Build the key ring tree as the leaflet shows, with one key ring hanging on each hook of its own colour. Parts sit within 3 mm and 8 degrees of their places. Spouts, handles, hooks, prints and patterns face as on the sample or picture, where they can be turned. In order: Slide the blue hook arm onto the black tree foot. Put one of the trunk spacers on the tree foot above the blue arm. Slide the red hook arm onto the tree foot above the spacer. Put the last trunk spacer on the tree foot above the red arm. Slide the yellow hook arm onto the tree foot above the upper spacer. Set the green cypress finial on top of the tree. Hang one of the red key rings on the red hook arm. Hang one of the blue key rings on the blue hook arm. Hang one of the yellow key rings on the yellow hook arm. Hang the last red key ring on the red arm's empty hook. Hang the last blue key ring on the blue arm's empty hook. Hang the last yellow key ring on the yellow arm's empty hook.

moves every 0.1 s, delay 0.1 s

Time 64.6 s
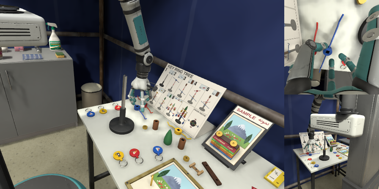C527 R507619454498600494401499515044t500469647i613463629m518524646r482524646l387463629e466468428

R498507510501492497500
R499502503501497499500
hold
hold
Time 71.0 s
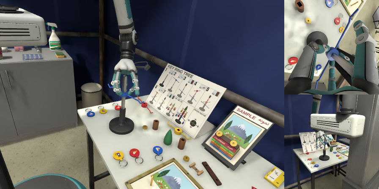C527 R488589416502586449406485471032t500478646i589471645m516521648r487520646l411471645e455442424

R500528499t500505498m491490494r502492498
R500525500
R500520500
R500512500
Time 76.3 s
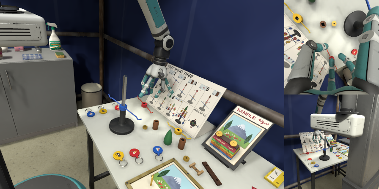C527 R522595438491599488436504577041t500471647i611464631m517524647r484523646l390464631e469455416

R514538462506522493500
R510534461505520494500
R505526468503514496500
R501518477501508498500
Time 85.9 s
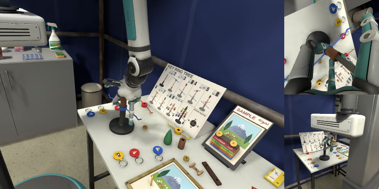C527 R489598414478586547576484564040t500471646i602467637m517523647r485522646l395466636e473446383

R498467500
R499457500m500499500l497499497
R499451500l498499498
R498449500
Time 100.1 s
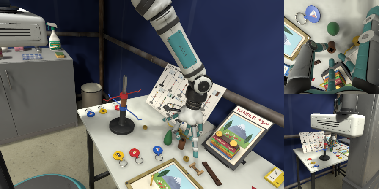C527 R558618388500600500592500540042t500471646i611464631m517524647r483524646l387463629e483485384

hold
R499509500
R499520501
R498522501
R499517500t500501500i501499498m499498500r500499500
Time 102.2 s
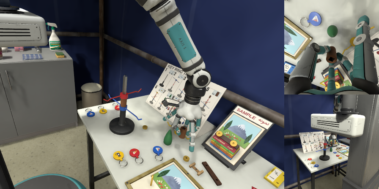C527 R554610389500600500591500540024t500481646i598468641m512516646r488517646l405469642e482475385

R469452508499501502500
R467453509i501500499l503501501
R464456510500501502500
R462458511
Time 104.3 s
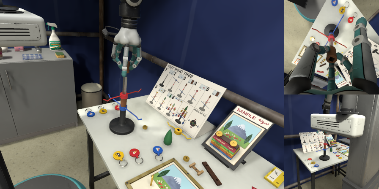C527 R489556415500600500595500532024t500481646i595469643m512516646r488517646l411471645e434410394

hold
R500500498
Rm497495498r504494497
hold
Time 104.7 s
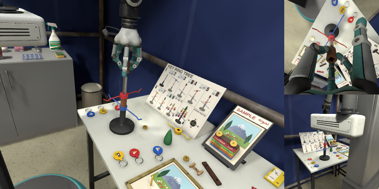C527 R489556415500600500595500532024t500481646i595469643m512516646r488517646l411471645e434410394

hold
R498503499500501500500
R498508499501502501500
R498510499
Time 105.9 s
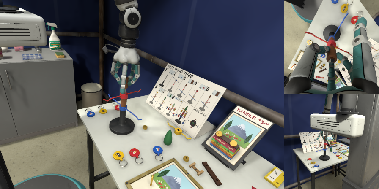C527 R489573415499600500595501530024t500481646i595469643m512516646r488516646l411471645e447419399

R500517499
R500509499
hold
R499499499
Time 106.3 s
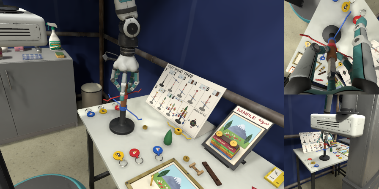C527 R489581415499600500595501530024t500481646i595469643m512516646r488516646l411471645e453425401

hold
Rt500505497i504499498m497497498r503495497
Rt500502499i501500499m499499499r501498499
Rt500499500i499500500m501500500r500501500
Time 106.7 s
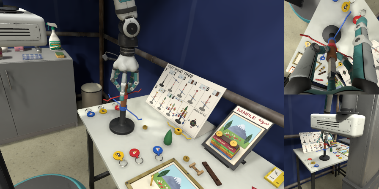C527 R488581415499600500595501530024t500481646i596469642m512516646r488516646l411471645e453425401

Ri498500501m501501500r500501500
Rt500499500i497501502r499501500
Rm500501500
Rt500496500i502500499m502503500r498502500l496499498
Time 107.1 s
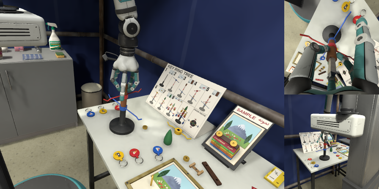C527 R488581415499600500595501530027t500479646i594469644m513517647r487518646l411471645e453424401

Rt500494500i510497494m503505500r497505500l490497494
Ri514495490l484495491
Rt500497500i512496491r498503501l485495490
R500498499i510497492l489496492
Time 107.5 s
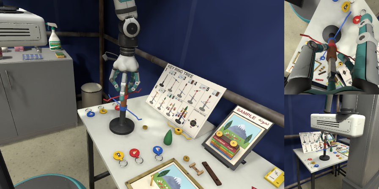C527 R488581415499600500595501530038t500473646i604466637m516522647r485522646l398467638e453424401

R500491499i505499496l493498494
R499481500i504499496l495498496
R498469499i503499497l497499497
R501461498t500498500i503499497m501502500r499501500
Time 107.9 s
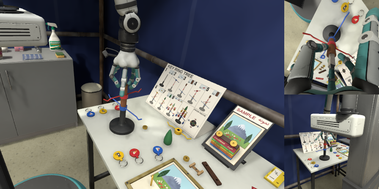C527 R489576415499600500595501530039t500473646i610465632m516522647r484523647l388464630e450422400

R511464491500498500500t500497500m502502500r498502500l499500499
R522475483501497500500
R536495479501496501500i504499496m501501500r499501500
R546512479500496502500
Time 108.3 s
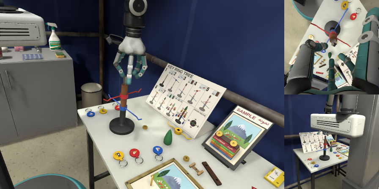C527 R495563410499600501594500533044t500470646i610464631m518524647r482524647l387463629e442414394

R550524484500496501500
R549529489501495500500
R546532494501495500500
R544534497500495499500
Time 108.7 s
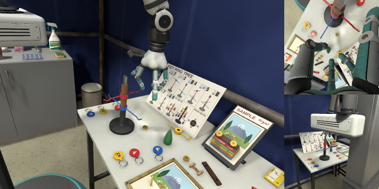C527 R518574404497600502592502540045t500470646i611464631m518524647r482525647l387463629e458427392

R543536500500495498500
R541538503501494498500
R539540506501494497500
R537541508501495497500
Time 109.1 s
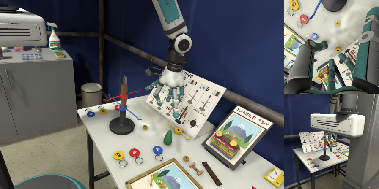C527 R537590405497600503588501548045t500470646i611464631m518524647r482525647l387463629e472447392

R535542510501495496500
R533543511501495496500
R528543511501496496500
R523542511501496495500
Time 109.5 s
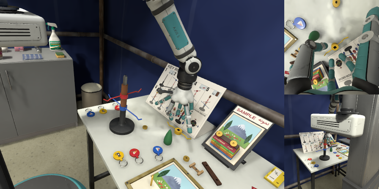C527 R551607408500600504584498553045t500470646i611464631m518524647r482525647l387463629e481471394

R515534509
R508524507500499497500
R503512504
hold
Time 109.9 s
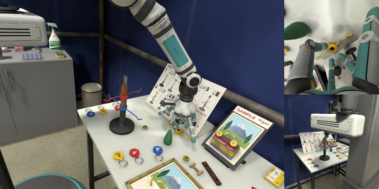C527 R559623412504600504582494557045t500470646i611464631m518524647r482525647l387463629e482490395

hold
hold
hold
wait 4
R498506501
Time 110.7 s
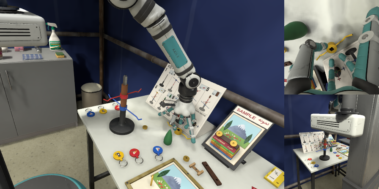C527 R559624412505600504582493557045t500470646i611464631m518524647r482525647l387463629e482491396

R497514501
R498516501
R500512500t500501500i502499498m499499500r501498500
R499506500t500505500m497496500r503495500
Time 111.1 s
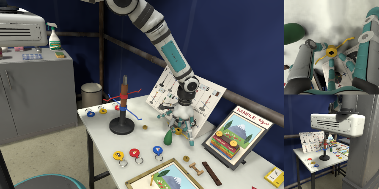C527 R558629413505600504582493557045t500470646i611464631m518524647r482525647l387463629e482497396

Rt500508500m495493500
Rt500505500m497496500r503496500
Rt500504500m497496500r504496500
Rt500501499m499499499r502498499
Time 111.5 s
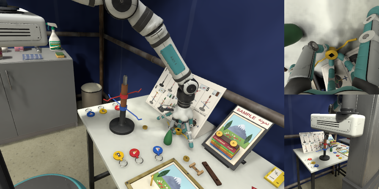C527 R558630413505600504582493557034t500476647i612464630m515520647r485521647l387463629e481498396

Rt500505498i499500500m497496498r503496498l502501502
Rt500508496i496501503m495494496r504494496l506502505
R500498500t500509496i494502505
R500493500i495502504r504494496l506502505
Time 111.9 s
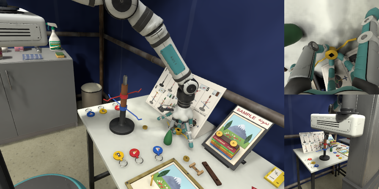C527 R558630413505600504582493557032t500476646i610465632m514519647r486520647l388464630e481498396

R498487499i497501503l506502505
R496479498i498500501r504494497l506502505
R493471497500500502500l506502504
R485460495500500504500i498501501l506502504
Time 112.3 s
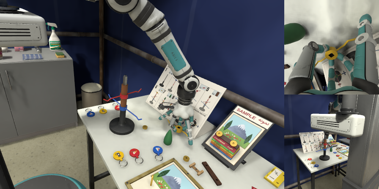C527 R558626413505600504582493557031t500476646i601467639m514518646r486519646l397467637e482492396

R476453492499501506500i495502503l507502504
R469449492499502506500i495502503l507502504
R466449494499501506500i495502503l507502504
R464450497499501506500
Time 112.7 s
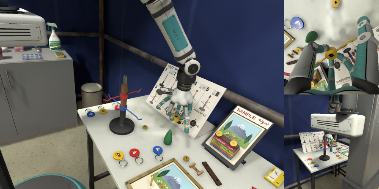C527 R551609410500600504583498556031t500476646i597469641m514518646r485519646l404469641e480469395

R462452499499501505500i497501502m497494497l504501502
R459453500500500504500
R457454502500499503500
R456456504500499501500
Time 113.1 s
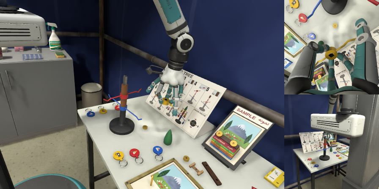C527 R535588409493600503584504555031t500476646i593470644m514518646r485519646l410471645e471445394

R454459505500499499500
R452462507500498497500
R450465508501497496500
R448471509501496495500
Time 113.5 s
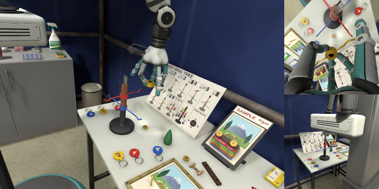C527 R512567411495600503582502557031t500476646i592470644m514518646r486519646l410471645e454424394

R450479508501496493500
R460491506501497495500
R472500504501498497500
R486503502
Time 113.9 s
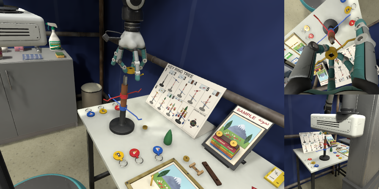C527 R492558414504600504579494561031t500476646i592470644m514518646r486519646l410471645e436411393

hold
hold
hold
hold
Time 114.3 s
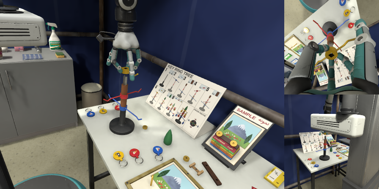C527 R488559415505600505578493562031t500476646i592470644m514518646r486519646l410471645e434410394

hold
hold
R500500498
hold
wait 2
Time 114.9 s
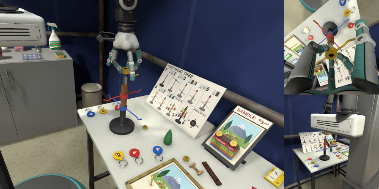C527 R489559415505600505579493562031t500476646i592470644m514518646r486519646l410471645e435410393

R499503500
R499508500500501501500
R500510499
R500510499
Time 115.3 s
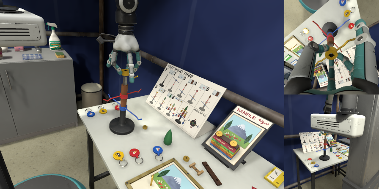C527 R488562415504600505579494561031t500476646i592470644m514518646r486519646l410471645e436411394

R499514499
R499518499
R500519499
R500517499t500509496i501499499m496495498r503494498
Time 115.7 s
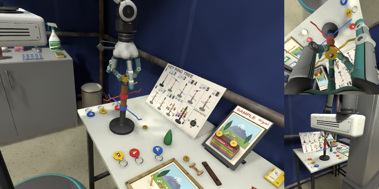C527 R488569415504600505579494561031t500476646i592470644m514518646r486519646l410471645e442415396

R499510499
hold
Ri499501500r503494497
hold
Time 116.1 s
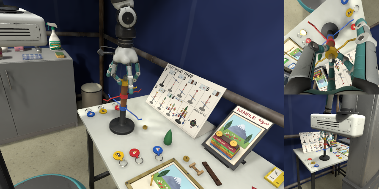C527 R489573415504600505579494561031t500477646i593470644m514519647r485519647l410471645e446418397

Rt500511494m495492495r505491495l499500499
R499500499t500519489i501499499m491486491r509485491l497499498
R499501499t500518490m491487492r509486492l498499499
Rt500506497i501500500m497496498r503496498l500500501
Rt500499501i499501501m501501501r500501501l502501501
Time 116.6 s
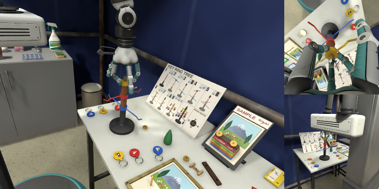C527 R488573415504600505579494561030t500477646i592470643m513518646r486519646l408470644e446418398

Rt500499500r499501500
Rt500499500m501501500r499501500
Rt500499500m501501500
Rt500497500m502503500r498503500
Rt500492500i507498496m504506500r496505500l492497496
Rt500494500i513495492r497504500l485495491
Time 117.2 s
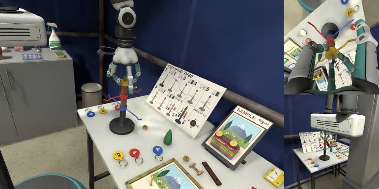C527 R488573415504600505579494561036t500474646i592471644m515521647r484521647l411471645e446418398

Ri514495491l484495490
R500497499i512496491l486496490
R500490499i509497492r500501500l491497493
R500482499t500498500m501501500r499502500l494498495
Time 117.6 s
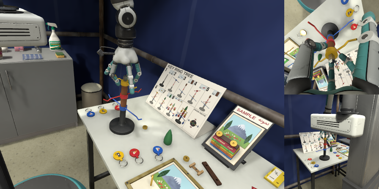C527 R489573415504600505579494561047t500468646i606466635m519526647r481525647l394466635e446418397

R503471498500500499500i504499496
R510465496
R528476490500502501500l499500499
R545494484499504503500
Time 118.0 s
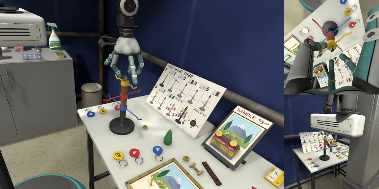C527 R491561414505600505579493561050t500467646i612464629m519527647r480527647l388464630e438412394

R551511481498505504500
R548523480498504504500
R543531480498503504500l498499498
R539536480499503503500
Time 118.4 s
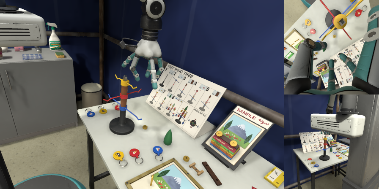C527 R511565407500600502583499556051t500466646i612464629m519527647r480527647l389464631e451421392

R535540482499503501500
R532542483499503499500l500500499
R530544484499502498500
R528545485499501498500l499500499
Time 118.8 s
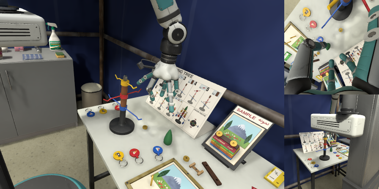C527 R528582399496600501585503552051t500466646i612464629m519527647r480527647l387464629e468439389

R526545487500501497500l498499498
R522543490500502496500
R515535493l497499497
R508524496
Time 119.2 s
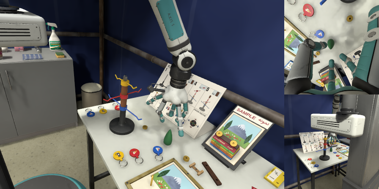C527 R540603393498600500587501550051t500466646i612464629m520527647r480527647l389464631e478459387

R503512499
hold
hold
hold
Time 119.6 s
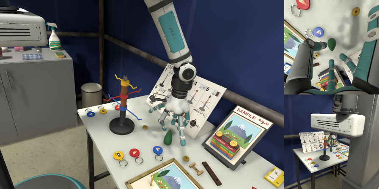C527 R542610392500600500587500550051t500466646i612464629m520527647r480527647l389464631e480466386

hold
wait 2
R499498501
hold
hold
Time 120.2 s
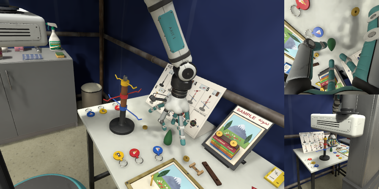C527 R542610392500600500587500550051t500466646i612464629m520527647r480527647l389464631e480466387

hold
R499510499
R499522499
R500530500
R500531500
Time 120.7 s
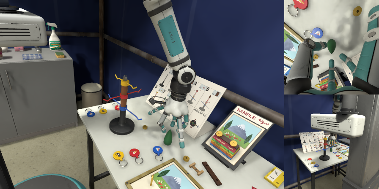C527 R542613392500600500587500550051t500466646i612464629m520527647r480527647l389464631e481470387

R499527500
R499519500t500501500m498498500r501498500l498499498
R499509500t500505500m496495500r504495500
Rt500508500m495493500r505493500
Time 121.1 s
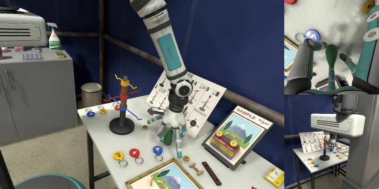C527 R543626392500600500587500550050t500467646i612464629m519526647r480527647l389464631e483481387

R499499500t500510501m497495500r506491500
Rt500504500m496495499r504495499
Rt500505500m497496500r503496500
Rt500503498m498498498r502497498
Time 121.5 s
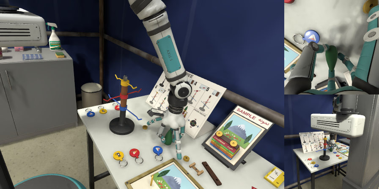C527 R543627392500600500587500550033t500475647i612464629m515520647r486519647l388463630e483482387

Rt500507497i498500502m497496497r504495497l503501502
R499498500t500505498i496501503m498497498r503497498l505502504
R499494500t500504498i495501504r502497498l505502504
R499489500i495501504m498498499
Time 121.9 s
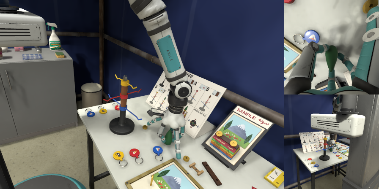C527 R543627392500600500587500550032t500476647i610464631m515519647r486519647l394466635e483482387

R498481500i497501503l499499499
R496474502i497501503l497499498
R490464505500500502500i496502503
R484456509499500503500i495502504
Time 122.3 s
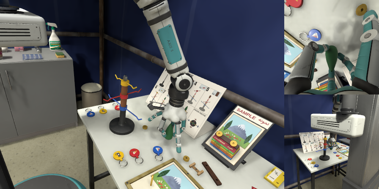C527 R541618393500600500587500550032t500476647i606465635m514520647r486519647l396466637e482474387

R481451512499500503500i495502504l499500499
R478449513500500504500t500505498i496501503m498497498r503496498
R475449514500500505500i495502503m497496498l501500501
R473451514499500504500t500506497i496501503r503495498l504501503
